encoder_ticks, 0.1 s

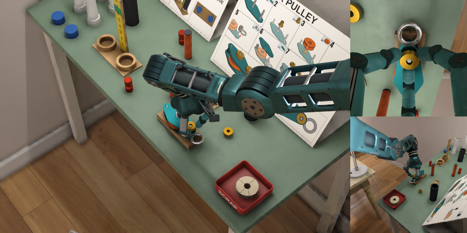R joints -15 46 36 -27 -113 -44, 545 79 67, 0 0 -100, 57 82 0, 24, tips 0 -20 151, 19 11 151, -17 10 152. Torso joints 706. Base. Camera -105 724 1316, 45 -41 -80, -70 -71 -3
1875,2570,2461,1744,765,1551,24,0,-20,151,19,11,151,-17,10,152,706,0,0,2048

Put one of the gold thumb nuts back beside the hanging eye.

1858,2509,2583,1659,799,1361,27,0,-21,151,19,11,151,-19,11,152,706,0,0,2048
